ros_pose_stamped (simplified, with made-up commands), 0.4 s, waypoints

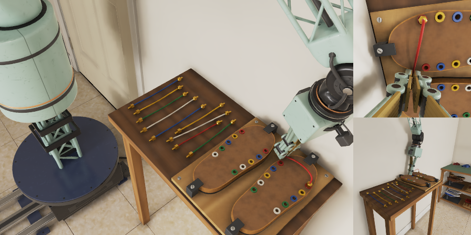R 363 -821 52, 5 22 -97, -97 26 0, 3. Base. Camera -177 -1022 760, 42 50 -75, 76 -65 0
pose: {position: {x: 0.3630, y: -0.8212, z: 0.0521}, orientation: {x: -0.605, y: 0.788, z: 0.071, w: 0.089}}
gripper: {position: 0.0025}
base: {forward: 0.0000, left: 0.0000, turn_left: 0.000}

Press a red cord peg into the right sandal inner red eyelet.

pose: {position: {x: 0.3600, y: -0.8240, z: 0.0673}, orientation: {x: -0.615, y: 0.782, z: 0.052, w: 0.084}}
gripper: {position: 0.0000}
base: {forward: 0.0007, left: 0.0003, turn_left: 0.000}
